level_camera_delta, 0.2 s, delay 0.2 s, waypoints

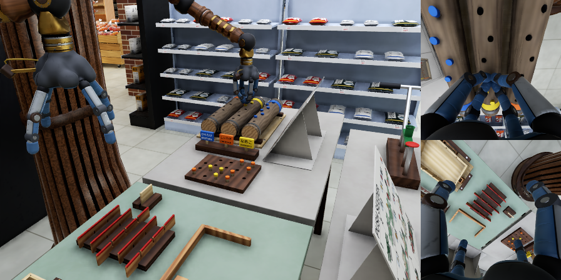R -324 281 707, 0 100 0, 48 0 87, 195, tips 0 -110 179, 109 0 179, 0 109 179, -109 0 179. L 167 490 1570, 0 100 0, -95 0 -31, 2, tips 0 11 179, 11 0 179, 0 -10 179, -11 1 179. Base. Camera 621, -1 41 91, 100 2 0

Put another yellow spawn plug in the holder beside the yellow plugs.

R499500499500500500500 L488492469501500500525t500513500i512500500m500486500r487499500 B499500500
